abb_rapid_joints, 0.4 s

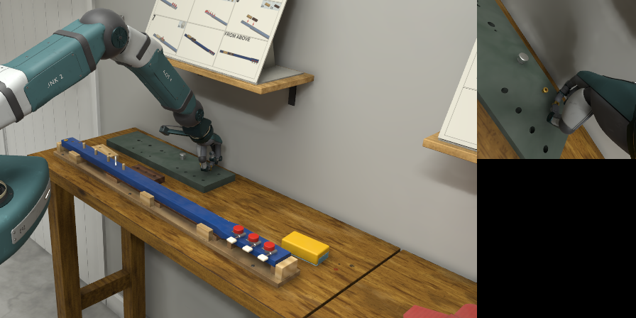R joints -56 61 75 5 -8, 453 591 891, 9 -1 -100, 47 88 3, 0, tips 17 35 106, 19 56 107, 6 43 66. Torso joints 709. Base. Camera 486 -856 1547, 3 92 -39, 100 -1 5
MoveAbsJ [-55.5,61.0,74.8,4.9,-8.0], vmax, fine, tool0;
g_MoveTo 0.1;
Set_thumb [17.3,34.9,105.6];
Set_index [18.8,56.4,107.2];
Set_middle [6.3,43.5,65.8];
Set_torso [709.0];
Set_base [0.0,0.0,0.0];

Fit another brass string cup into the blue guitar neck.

MoveAbsJ [-59.5,55.4,80.9,4.4,-8.0], vmax, fine, tool0;
g_MoveTo 0.0;
Set_thumb [17.7,39.0,103.7];
Set_index [19.0,52.2,105.1];
Set_middle [6.3,43.5,63.2];
Set_base [0.1,0.0,0.0];
